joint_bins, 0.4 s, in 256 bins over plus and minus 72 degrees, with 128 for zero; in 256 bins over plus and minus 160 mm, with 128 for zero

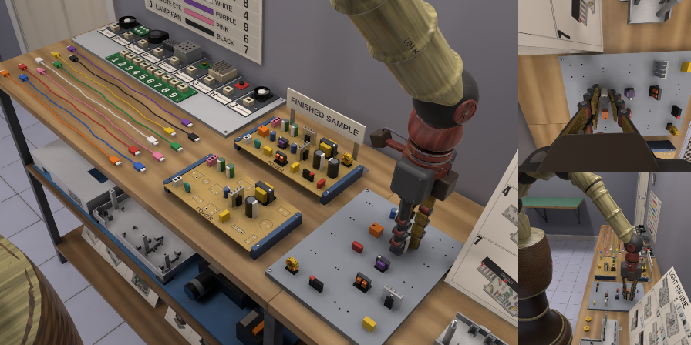R joints 27 44 28 67 0 41 69, 647 -309 25, -1 0 -100, -99 10 1, 20. Torso joints 261. Camera 45 -475 668, 60 46 -65, 62 -78 1

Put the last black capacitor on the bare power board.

127 123 128 132 128 130 111 20 128
